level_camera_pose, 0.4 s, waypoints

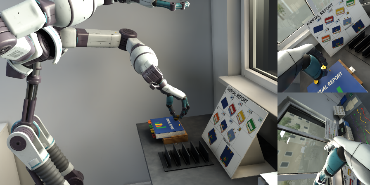R 127 2 1205, 92 1 38, 34 41 -84, 119, tips 21 -14 152, 30 130 154, 6 130 155. L 145 620 1613, 0 100 0, -100 0 7, 13, tips 21 -43 153, 34 -73 154, 9 -78 154. Base. Camera 740, -3 28 96, 100 10 0
R532501551592501538534541416119t500500500i500500500m500500500 L536655653500600500400500507013t500500500i500500500m500500500 B500500500

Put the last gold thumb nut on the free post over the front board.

R532501551592501538534541415119 L536660651500600500400500507000t502482494i499509497m500509497
